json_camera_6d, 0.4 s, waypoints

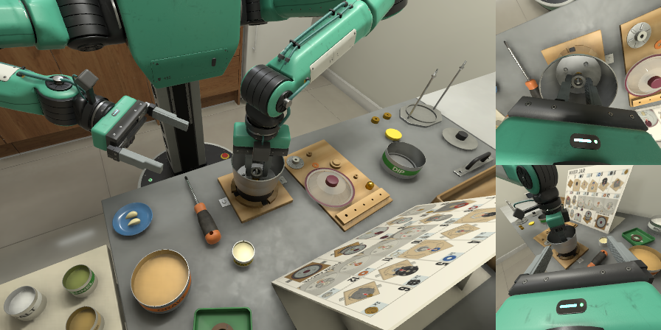R -149 -40 523, 92 38 8, -23 71 -66, 110. L 20 12 627, -6 67 74, 100 5 4, 27. Base. Camera 550, 6 -67 -74
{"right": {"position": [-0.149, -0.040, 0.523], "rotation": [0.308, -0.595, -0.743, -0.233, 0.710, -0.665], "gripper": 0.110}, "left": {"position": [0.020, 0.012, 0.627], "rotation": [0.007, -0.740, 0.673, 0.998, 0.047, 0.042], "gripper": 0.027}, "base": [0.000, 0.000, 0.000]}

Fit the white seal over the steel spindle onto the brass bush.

{"right": {"position": [-0.148, -0.041, 0.524], "rotation": [0.307, -0.591, -0.746, -0.234, 0.713, -0.661], "gripper": 0.110}, "left": {"position": [0.019, 0.023, 0.640], "rotation": [0.006, -0.738, 0.674, 0.998, 0.047, 0.043], "gripper": 0.017}, "base": [0.000, 0.000, 0.000]}
